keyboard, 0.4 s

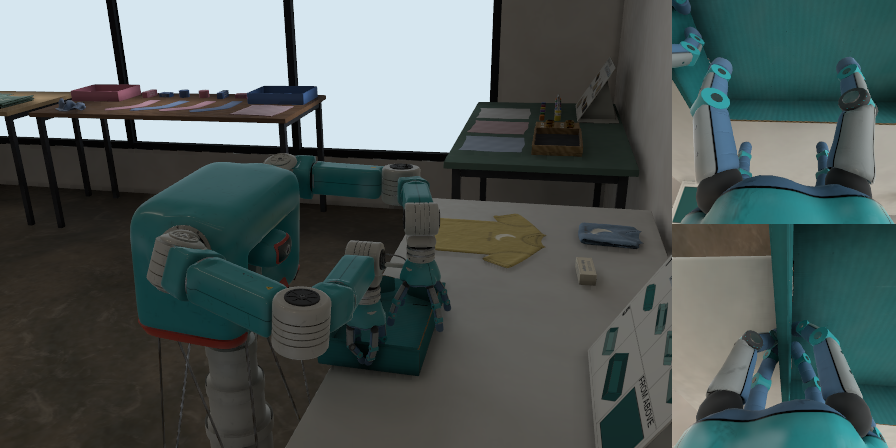R 31 750 1203, -2 100 -9, 89 6 45, 12, tips 0 -8 124, 17 0 126, 0 17 126, -8 0 126. L 151 703 1292, -2 100 -5, -46 4 89, 126, tips 0 73 123, 72 0 123, 0 -73 123, -73 0 123. Base. Camera 781, -1 35 94, 100 4 0

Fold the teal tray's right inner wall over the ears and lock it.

R> r1 i3 l1 x12 L> d10 r10 s36 k3 j1 x1
